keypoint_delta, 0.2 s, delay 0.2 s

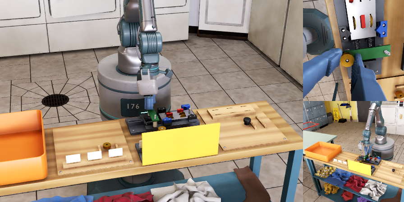R -8 856 1510, -1 100 -6, -17 -7 -98, 25. Base. Camera 1725, 0 48 87, 100 0 0

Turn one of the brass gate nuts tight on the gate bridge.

R497500501500499475483502540
